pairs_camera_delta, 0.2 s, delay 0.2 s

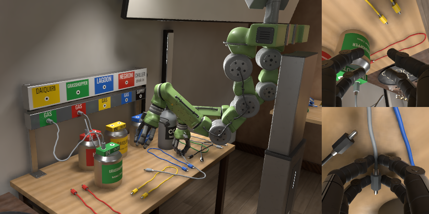R 119 264 1750, -3 96 29, -98 3 -21, 3, tips 19 -8 148, 18 11 148, -18 14 147, -18 -13 146. L -91 161 1348, -42 90 7, 25 19 -95, 34, tips 19 25 147, 18 -25 147, -18 -25 147, -18 25 147. Base. Camera 767, 4 -96 -28

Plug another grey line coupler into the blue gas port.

R: position x=+0 y=-25 z=-8 rotation rx=+0.1 ry=+0.0 rz=+0.0 grip=-3 thumb thumb_x=+0 thumb_y=+19 thumb_z=-10 index index_x=+0 index_y=-27 index_z=-14 middle middle_x=+0 middle_y=-25 middle_z=-12 ring ring_x=+0 ring_y=+23 ring_z=-11 | L: position x=+30 y=+35 z=+93 rotation rx=+3.6 ry=+16.4 rz=-8.4 grip=-1 thumb thumb_x=+0 thumb_y=+0 thumb_z=+0 index index_x=+0 index_y=+0 index_z=+0 middle middle_x=+0 middle_y=+0 middle_z=+0 ring ring_x=+0 ring_y=+1 ring_z=+0 | base forward=+0 left=+0 turn_left=+0.0
